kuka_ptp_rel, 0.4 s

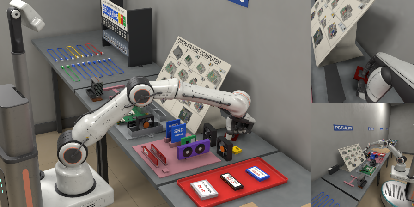R joints 23 44 63 19 72 -84, 770 -150 804, -9 15 -98, 88 48 0, 5, tips 24 48 155, 25 86 157, 9 62 105, -14 57 94, -30 56 84. Torso joints 326. Base. Camera -586 -1582 1888, 50 76 -42, 83 -55 0

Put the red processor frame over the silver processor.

PTP_REL {A1 0.04, A2 0.10, A3 0.13, A4 0.15, A5 -0.19, A6 -0.13}
GRIP(4.5)
